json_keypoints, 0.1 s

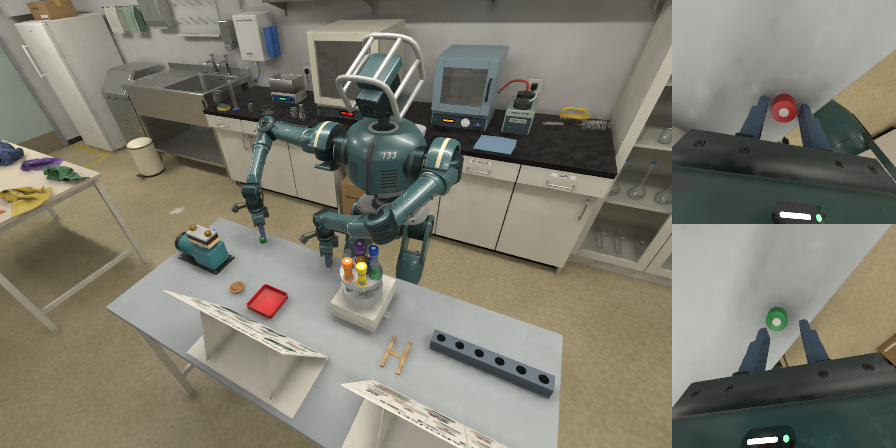R 254 -467 49, 0 -1 -100, -69 -72 0, 41. L 253 -133 16, 1 1 -100, -87 -50 -1, 41. Base. Camera 1011 416 943, -65 -43 -63, -49 87 -8
{"right": {"points": [253.4, -466.4, 168.8, 274.7, -445.3, 48.8, 232.7, -488.9, 48.9]}, "left": {"points": [252.5, -134.3, 135.7, 226.9, -148.5, 15.4, 279.5, -118.2, 16.0]}, "base": [0.0, 0.0, 0.000]}

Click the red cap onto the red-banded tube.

{"right": {"points": [253.4, -466.4, 168.7, 274.7, -445.3, 48.7, 232.7, -488.9, 48.8]}, "left": {"points": [252.3, -134.3, 135.9, 226.9, -148.6, 15.6, 279.5, -118.2, 16.2]}, "base": [0.2, 0.0, 0.000]}
